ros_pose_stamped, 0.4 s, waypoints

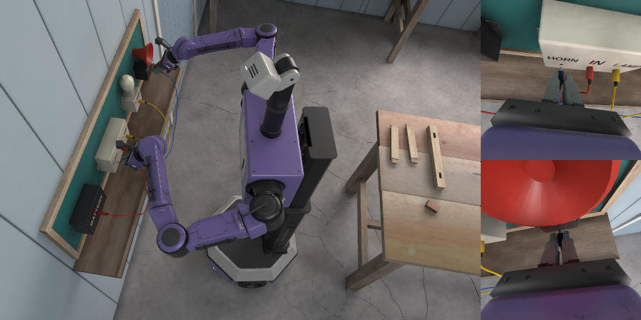R 476 -520 153, 65 -12 -75, -19 -98 0, 12. L 560 -48 154, 61 -16 -78, -26 -97 0, 13. Base. Camera 249 661 1417, -9 -49 -87, -100 4 8
right_pose: {position: {x: 0.4763, y: -0.5196, z: 0.1526}, orientation: {x: 0.931, y: -0.089, z: 0.351, w: 0.033}}
right_gripper: {position: 0.0121}
left_pose: {position: {x: 0.5599, y: -0.0476, z: 0.1537}, orientation: {x: 0.934, y: -0.125, z: 0.331, w: 0.044}}
left_gripper: {position: 0.0126}
base: {forward: 0.0000, left: 0.0000, turn_left: 0.000}

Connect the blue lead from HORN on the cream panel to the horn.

right_pose: {position: {x: 0.4885, y: -0.5226, z: 0.1531}, orientation: {x: 0.931, y: -0.093, z: 0.351, w: 0.034}}
right_gripper: {position: 0.0000}
left_pose: {position: {x: 0.5715, y: -0.0500, z: 0.1541}, orientation: {x: 0.935, y: -0.124, z: 0.330, w: 0.044}}
left_gripper: {position: 0.0000}
